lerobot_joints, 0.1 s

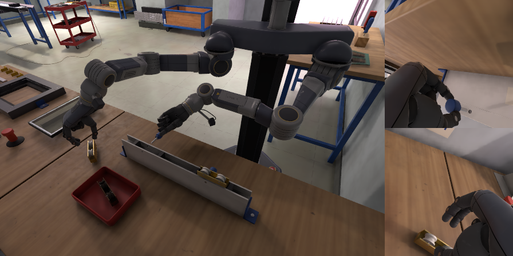R joints 63 94 -74 61 60 -78 43, 582 -549 106, 0 0 -100, 70 -72 0, 38, tips 15 20 124, 24 74 125, 6 73 125, -10 40 66, -22 39 59. L joints -29 77 -84 72 14 -63 -55, 460 -327 81, 97 -24 4, 14 69 71, 7, tips 15 -32 124, 16 -63 125, 7 -45 63, -10 -43 56, -22 -42 51. Torso joints 417. Base. Camera 934 -25 575, -71 -27 -65, -33 94 -2
{"right_j1.pos": 62.6, "right_j2.pos": 93.6, "right_j3.pos": -73.7, "right_j4.pos": 60.9, "right_j5.pos": 59.6, "right_j6.pos": -78.4, "right_j7.pos": 43.0, "right_grip.pos": 40, "right_thumb_x.pos": 14.8, "right_thumb_y.pos": 20.2, "right_thumb_z.pos": 124.5, "right_index_x.pos": 24.2, "right_index_y.pos": 73.7, "right_index_z.pos": 125.2, "right_middle_x.pos": 5.9, "right_middle_y.pos": 73.1, "right_middle_z.pos": 125.5, "right_ring_x.pos": -9.8, "right_ring_y.pos": 40.3, "right_ring_z.pos": 65.9, "right_little_x.pos": -21.7, "right_little_y.pos": 39.4, "right_little_z.pos": 59.2, "left_j1.pos": -29.4, "left_j2.pos": 77.5, "left_j3.pos": -83.7, "left_j4.pos": 72.1, "left_j5.pos": 13.6, "left_j6.pos": -62.7, "left_j7.pos": -54.9, "left_grip.pos": 7, "left_thumb_x.pos": 15.0, "left_thumb_y.pos": -32.0, "left_thumb_z.pos": 124.1, "left_index_x.pos": 15.5, "left_index_y.pos": -62.7, "left_index_z.pos": 125.3, "left_middle_x.pos": 6.6, "left_middle_y.pos": -44.9, "left_middle_z.pos": 63.0, "left_ring_x.pos": -9.9, "left_ring_y.pos": -42.6, "left_ring_z.pos": 55.8, "left_little_x.pos": -21.7, "left_little_y.pos": -41.8, "left_little_z.pos": 50.8, "t1.pos": 417.5, "forward.pos": 0.0, "left.pos": 0.0, "turn_left.pos": 0.0}

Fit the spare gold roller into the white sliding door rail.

{"right_j1.pos": 65.3, "right_j2.pos": 92.3, "right_j3.pos": -73.6, "right_j4.pos": 61.5, "right_j5.pos": 58.4, "right_j6.pos": -78.0, "right_j7.pos": 43.3, "right_grip.pos": 40, "right_thumb_x.pos": 14.9, "right_thumb_y.pos": 20.2, "right_thumb_z.pos": 124.5, "right_index_x.pos": 24.1, "right_index_y.pos": 74.4, "right_index_z.pos": 125.1, "right_middle_x.pos": 5.9, "right_middle_y.pos": 73.0, "right_middle_z.pos": 125.5, "right_ring_x.pos": -9.8, "right_ring_y.pos": 40.3, "right_ring_z.pos": 66.1, "right_little_x.pos": -21.5, "right_little_y.pos": 39.4, "right_little_z.pos": 59.3, "left_j1.pos": -29.3, "left_j2.pos": 77.5, "left_j3.pos": -83.7, "left_j4.pos": 72.1, "left_j5.pos": 13.7, "left_j6.pos": -62.7, "left_j7.pos": -55.0, "left_grip.pos": 0, "left_thumb_x.pos": 16.9, "left_thumb_y.pos": -48.2, "left_thumb_z.pos": 119.0, "left_index_x.pos": 18.2, "left_index_y.pos": -45.9, "left_index_z.pos": 119.4, "left_middle_x.pos": 6.6, "left_middle_y.pos": -44.4, "left_middle_z.pos": 63.7, "left_ring_x.pos": -10.2, "left_ring_y.pos": -42.4, "left_ring_z.pos": 55.9, "left_little_x.pos": -21.3, "left_little_y.pos": -41.8, "left_little_z.pos": 50.7, "t1.pos": 417.5, "forward.pos": -0.2, "left.pos": 0.1, "turn_left.pos": 0.0}
